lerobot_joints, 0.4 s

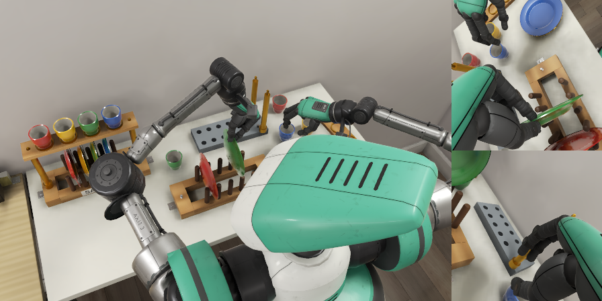R joints 69 95 -67 128 99 -28 -13, 460 -240 985, 27 22 -94, 72 60 35, 29, tips 15 25 124, 23 69 126, 6 69 126, -10 40 66, -21 39 59. L joints 102 17 -73 91 97 -93 -8, 432 -36 1069, -4 37 -93, -11 92 38, 0, tips 15 -32 125, 17 -47 124, 7 -45 66, -10 -42 58, -22 -41 53. Torso joints 238. Base. Camera -208 277 1946, 55 -25 -80, -39 -92 2
{"right_j1.pos": 69.5, "right_j2.pos": 95.1, "right_j3.pos": -67.3, "right_j4.pos": 128.4, "right_j5.pos": 99.3, "right_j6.pos": -27.5, "right_j7.pos": -13.3, "right_grip.pos": 31, "right_thumb_x.pos": 15.1, "right_thumb_y.pos": 24.6, "right_thumb_z.pos": 124.2, "right_index_x.pos": 23.4, "right_index_y.pos": 69.2, "right_index_z.pos": 125.6, "right_middle_x.pos": 6.3, "right_middle_y.pos": 68.9, "right_middle_z.pos": 125.5, "right_ring_x.pos": -9.7, "right_ring_y.pos": 40.1, "right_ring_z.pos": 65.8, "right_little_x.pos": -21.3, "right_little_y.pos": 39.1, "right_little_z.pos": 59.4, "left_j1.pos": 101.8, "left_j2.pos": 17.3, "left_j3.pos": -73.2, "left_j4.pos": 90.7, "left_j5.pos": 96.7, "left_j6.pos": -93.3, "left_j7.pos": -8.3, "left_grip.pos": 0, "left_thumb_x.pos": 15.4, "left_thumb_y.pos": -32.4, "left_thumb_z.pos": 125.2, "left_index_x.pos": 17.3, "left_index_y.pos": -47.2, "left_index_z.pos": 124.3, "left_middle_x.pos": 6.5, "left_middle_y.pos": -44.6, "left_middle_z.pos": 65.7, "left_ring_x.pos": -9.9, "left_ring_y.pos": -41.7, "left_ring_z.pos": 58.0, "left_little_x.pos": -21.8, "left_little_y.pos": -41.2, "left_little_z.pos": 53.0, "t1.pos": 237.8, "forward.pos": 0.0, "left.pos": 0.0, "turn_left.pos": 0.0}

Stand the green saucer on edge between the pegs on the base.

{"right_j1.pos": 69.5, "right_j2.pos": 95.1, "right_j3.pos": -67.3, "right_j4.pos": 128.4, "right_j5.pos": 99.3, "right_j6.pos": -27.6, "right_j7.pos": -13.2, "right_grip.pos": 31, "right_thumb_x.pos": 15.5, "right_thumb_y.pos": 25.2, "right_thumb_z.pos": 124.0, "right_index_x.pos": 23.4, "right_index_y.pos": 69.0, "right_index_z.pos": 125.4, "right_middle_x.pos": 6.3, "right_middle_y.pos": 69.2, "right_middle_z.pos": 126.0, "right_ring_x.pos": -9.7, "right_ring_y.pos": 40.1, "right_ring_z.pos": 65.9, "right_little_x.pos": -21.5, "right_little_y.pos": 39.4, "right_little_z.pos": 59.4, "left_j1.pos": 100.0, "left_j2.pos": 15.7, "left_j3.pos": -76.5, "left_j4.pos": 90.6, "left_j5.pos": 93.3, "left_j6.pos": -93.0, "left_j7.pos": -7.1, "left_grip.pos": 0, "left_thumb_x.pos": 16.1, "left_thumb_y.pos": -39.7, "left_thumb_z.pos": 123.1, "left_index_x.pos": 18.3, "left_index_y.pos": -41.1, "left_index_z.pos": 122.3, "left_middle_x.pos": 6.6, "left_middle_y.pos": -44.6, "left_middle_z.pos": 65.8, "left_ring_x.pos": -10.0, "left_ring_y.pos": -41.6, "left_ring_z.pos": 57.8, "left_little_x.pos": -21.5, "left_little_y.pos": -41.2, "left_little_z.pos": 53.2, "t1.pos": 237.8, "forward.pos": 0.0, "left.pos": 0.0, "turn_left.pos": 0.0}
